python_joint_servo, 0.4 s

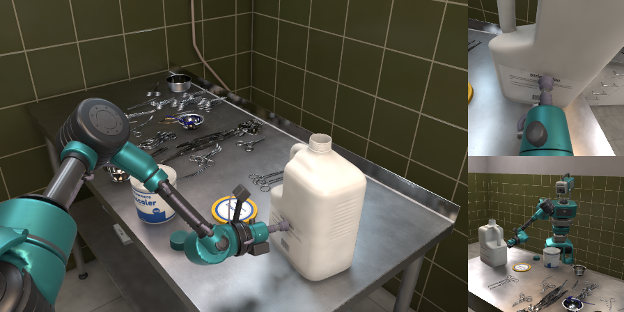R joints 120 -5 133 114 27 -56 14, 445 -503 97, 58 -80 -12, -69 -57 45, 0. Torso joints 471. Camera -261 -491 672, 86 12 -50, 13 -99 0
arm.servo_j([2.103, -0.095, 2.319, 1.995, 0.464, -0.976, 0.236])
arm.gripper.move(0.000)
torso.move(0.471)

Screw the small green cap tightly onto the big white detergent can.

arm.servo_j([2.060, -0.118, 2.273, 1.961, 0.458, -0.928, 0.283])
torso.move(0.472)
